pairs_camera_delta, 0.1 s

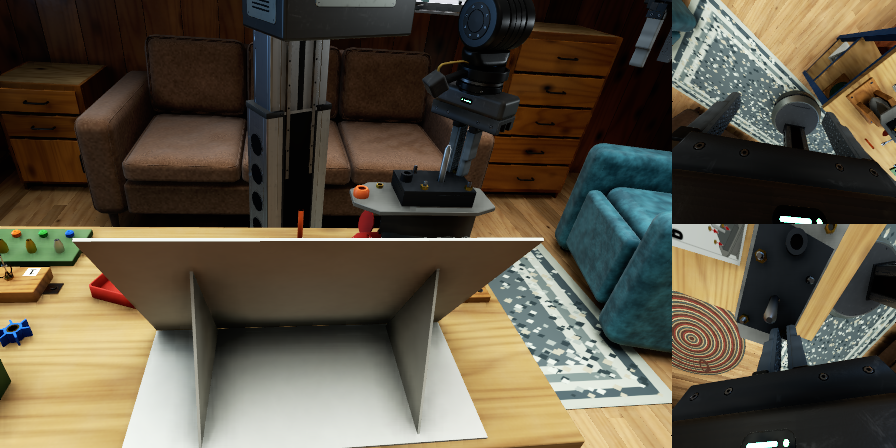R 192 -91 683, -9 84 54, -68 -45 59, 9. L 553 -292 759, -8 84 54, -79 27 -55, 110. Base. Camera 484, 8 -84 -54

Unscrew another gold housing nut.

R: position x=+0 y=+1 z=-1 rotation rx=+2.7 ry=-27.3 rz=-17.4 grip=-9 | L: position x=+0 y=+1 z=+0 | base forward=+0 left=+0 turn_left=+0.0
